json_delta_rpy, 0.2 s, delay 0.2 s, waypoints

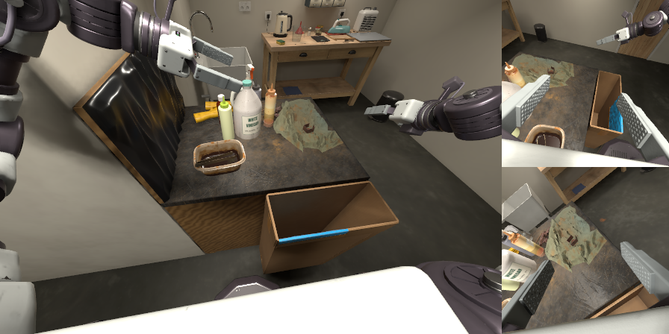R 512 -494 302, 80 -17 -57, -34 -92 -20, 104. L 534 -27 452, 13 -88 -46, -99 -9 -11, 104. Camera 130 -14 605, 63 -9 -77, -14 -99 0

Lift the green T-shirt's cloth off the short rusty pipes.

{"right": {"position": {"x": 57.3, "y": 42.7, "z": -79.1}, "rotation": {"roll": 5.9, "pitch": 9.5, "yaw": 3.5}}, "left": {"position": {"x": 0.6, "y": 0.4, "z": -0.2}, "rotation": {"roll": -0.1, "pitch": 0.0, "yaw": 0.0}}}
